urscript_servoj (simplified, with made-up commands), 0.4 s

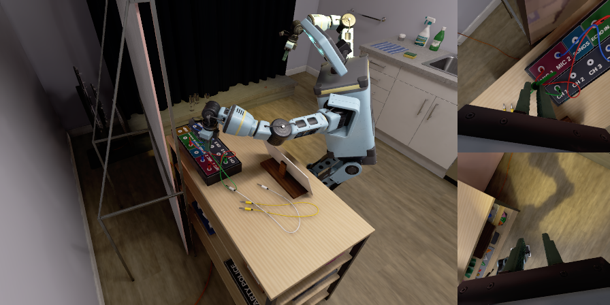R joints 15 131 20 111 -57 71 -150, 443 -370 360, 25 0 -97, 1 -100 1, 33. L joints 113 53 -65 46 72 -101 -10, 587 580 254, 13 2 -99, -1 -100 -2, 13. Torso joints 443. Base. Camera 126 1455 1086, 28 -70 -66, -93 -37 0
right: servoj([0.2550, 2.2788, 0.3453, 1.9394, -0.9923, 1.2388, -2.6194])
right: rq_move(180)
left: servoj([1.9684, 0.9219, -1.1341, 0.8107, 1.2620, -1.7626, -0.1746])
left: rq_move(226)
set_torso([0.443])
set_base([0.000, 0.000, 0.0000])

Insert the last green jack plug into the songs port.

left: servoj([1.9102, 0.8302, -1.0994, 0.9562, 1.1277, -1.5750, 0.3828])
left: rq_move(255)
set_base([0.000, 0.000, 0.0002])
